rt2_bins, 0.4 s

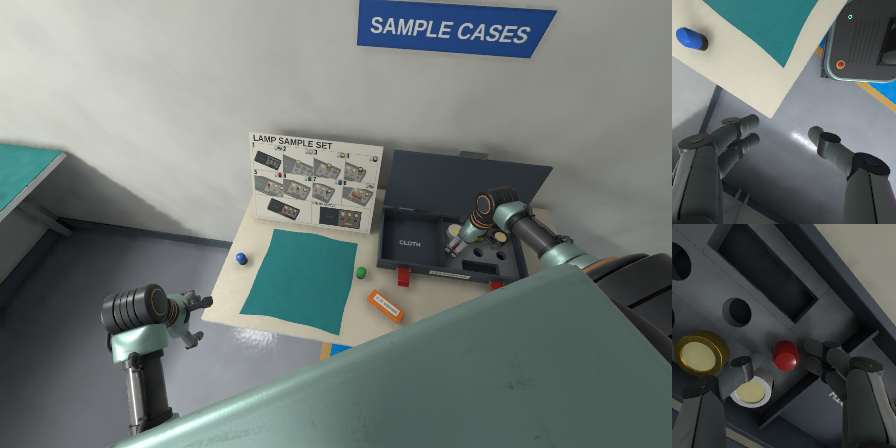R 357 -534 50, 0 0 -100, -27 96 0, 45, tips 0 -32 146, 12 30 147, -12 31 147. L 381 247 126, 15 0 -99, -99 0 -15, 53, tips 0 36 146, 12 -35 146, -12 -35 146. Base. Head -20 57. Camera 118 -25 808, 51 -18 -84, -34 -94 0

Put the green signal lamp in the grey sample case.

0 130 146 158 128 128 130 164 128 128 128 128 128 128 128 128 128 128 128 128 128 128 128 146 128 128 128 128 128 128 128 128 128 128 128 128 128 128
